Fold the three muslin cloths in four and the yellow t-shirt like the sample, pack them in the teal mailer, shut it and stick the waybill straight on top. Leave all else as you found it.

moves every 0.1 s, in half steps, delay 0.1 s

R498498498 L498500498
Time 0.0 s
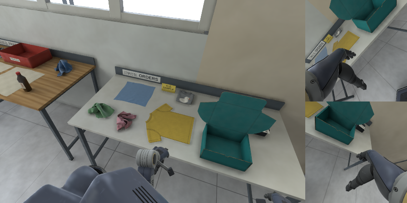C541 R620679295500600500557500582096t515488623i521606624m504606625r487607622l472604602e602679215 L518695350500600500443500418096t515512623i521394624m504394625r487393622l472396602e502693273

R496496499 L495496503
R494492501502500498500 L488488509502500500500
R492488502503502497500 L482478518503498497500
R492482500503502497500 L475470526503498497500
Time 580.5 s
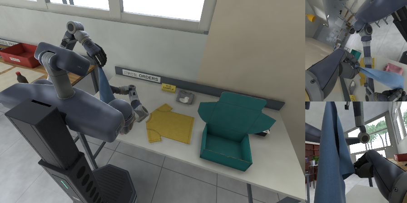C541 R416681468439527426435429527000t515541625i522552626m504547625r488547621l472549610e485684428 L427612457533594501439521576000t515459622i521445624m504445625r488449622l473446610e350629478

hold
R506496499500504498500 L500500500498496500500
R511494504497508497500 L498502502498492500500
R516492509494512493500 L497506507497488503500e478504495
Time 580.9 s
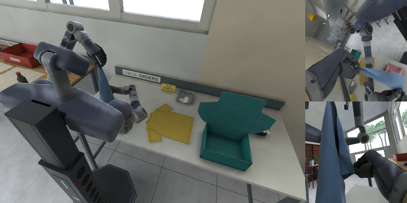C541 R417681468438527427435430529000t515541625i522552626m504547625r488547621l472549610e485685427 L427613457533594501437522575000t515459622i521445624m504445625r488449622l473446610e349629478

R519488512492516492500 L496506511497484503500
R526486515492520490500 L495508515494480501500
R528484516491524488500 L494510518494478501500
R530482516491524486500 L494510518495476503500
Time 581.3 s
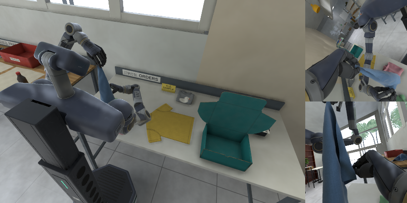C541 R422678473429528435435438544000t515542625i522552626m504547625r488547621l472549610e492688422 L426615461531595501426523563000t515459622i521445624m504445625r488449622l473446610e344630476

R529482512491524488500 L494508518495476503500
R529482510492524490500 L495508515494476501500
R528482508490524490500 L493508516494478501500
R528482506490524490500 L493508516495478503500e475502489
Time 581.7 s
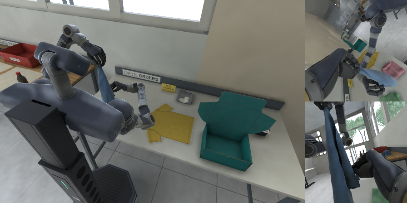C541 R428674476421531447439447559000t515542625i522552626m504547625r488547621l472549610e499690416 L424617466529596502416525548000t515459622i521445624m504445625r488449622l473446610e338632474

R529482504492526490500 L494508518495476503500e475496487
R531482503492526490500 L493508516495476503500e477500489
R531480503490524490500 L493508516494476501500e481500490
R531482501490524490500 L493508516494478501500e477504489
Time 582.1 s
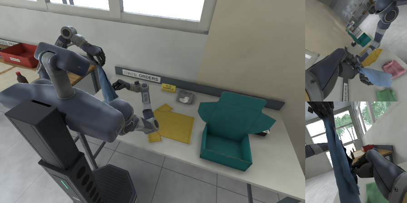C541 R433671478415533459447455572000t515542625i522552626m504548625r488547621l472549610e503692410 L423619469527596503409524533000t515459622i521445624m504445625r488449622l473446610e334631472

R531482501492524490500 L491508516494478499500
R531480501492524490500 L491508516493476497500
R531480499490524490500 L491508516495476497500
R531480499490526490500 L491508514495478497500
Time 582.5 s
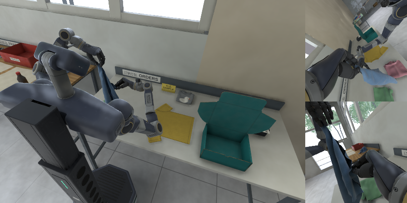C541 R441667479411538474460466585000t515542625i522552626m504548625r488547621l472549610e510692402 L421621474527596503404527513000t515459622i521445624m504445625r488449622l473446610e328633469

R530480497492526490500 L493508514495478495500
R528478498492524490500 L493508516495476495500
R528478498490524490500 L491506514495476495500e476506483
R526478496490524490500 L491506514495476495500e475502481
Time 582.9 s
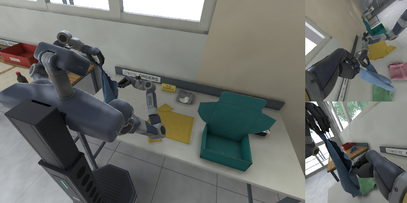C541 R447663480411543486473474593000t515542625i522552626m504548625r488547621l472549610e514691399 L419623478530595504405530497000t515459622i521445624m504445625r488449622l473446610e325634467

R523478493492524490500 L491508514495478495500
R523476493493524487500 L491508516495478495500
R523474493495522487500 L491506514495476495500
R521474493500520484500 L491506514495476495500
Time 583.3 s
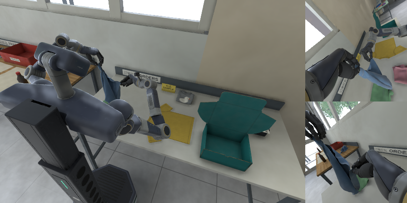C541 R452659480414550500489482598000t515542625i522552626m504548625r488547621l472549610e520687396 L418625482533594505408533479000t515459622i521445624m504445625r488449622l473446610e320636463

R519474492502518479500 L491508514495478497500
R517474492503518477500 L491508514495478497500
R517472492504518479500 L491506514495476495500e482494482
R517472492504518479500 L491506514495476495500
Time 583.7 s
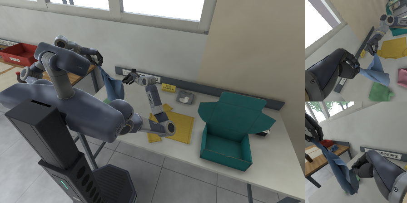C541 R457653479425564514502481598000t515542625i522552626m504548625r488547621l472549610e527677395 L415627486535593507416535459000t515459622i521445624m504445625r488449622l473446610e315636458

R516472490504518479500 L490506512495478495500
R515470493504518479500 L490508512495478495500
R515470493503518477500 L491506514495476495500
R515470493501518477500 L491506514495476497500
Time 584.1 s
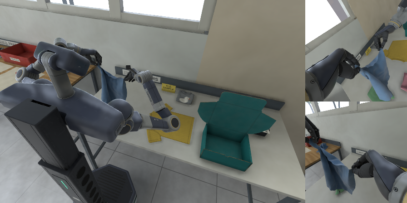C541 R461648478437574524511478597000t515542625i522552626m504548625r488547621l472549610e531670396 L414628489537592509424536446000t515459622i521445624m504445625r488449622l473446610e312635456

R515470493502518479500e518436515 L490506512495476497500
R513468493504518479500e517434513 L490506512495476495500
R512468491504518479500 L490506512495478495500e491486486
R510468492504518479500 L492504512495478495500
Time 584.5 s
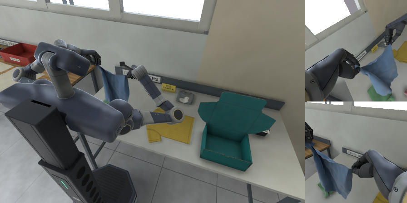C541 R465641477456583534522473594000t515542625i522552626m504548625r488547621l472549610e536652400 L412630493538592512438535430000t515459622i521445624m504445625r488449622l473446610e309633452

R512470491504518479500 L490504512497478495500
R510472492502516481500 L492506510497480497500
R507476494502514483500 L494504510495482497500
R505482495501512487500 L495502505496486499500
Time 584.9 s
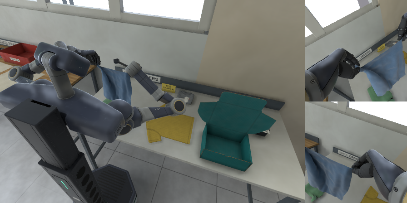C541 R468636476471587540529468590000t515542625i522552626m504548625r488547621l472549610e536642402 L410631496539591515449535421000t515459622i521445624m504445625r488449622l473446610e308631450

R505488495500508492500 L497502503498490498500
R503492497 L498500500
hold
hold
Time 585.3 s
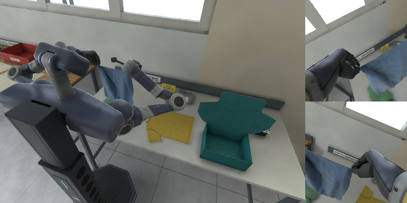C541 R469633476478588541531466589000t515542625i522552626m504548625r488547621l472549610e535636404 L409631497539591516454534418000t515459622i521445624m504445625r488449622l473446610e308629450

hold
hold
hold
hold
